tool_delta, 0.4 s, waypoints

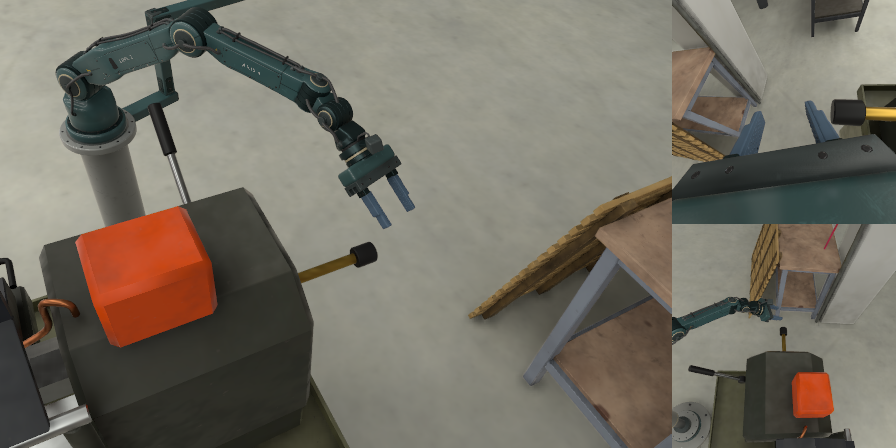R 169 761 742, 58 58 -57, -72 3 -69, 57. Camera 1808, 5 73 68, 100 -7 0

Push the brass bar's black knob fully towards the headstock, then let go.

R512487465511500492553
